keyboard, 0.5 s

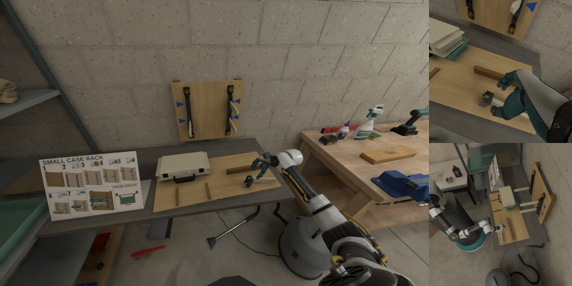R 226 591 543, -37 93 -10, -15 5 99, 48, tips 15 15 125, 24 78 125, 7 78 125, -10 40 66, -21 39 59. Base. Head -21 35. Camera 707, 0 58 81, 100 0 0

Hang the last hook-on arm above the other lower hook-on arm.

> d13 f9 w1 k2 q2 j21
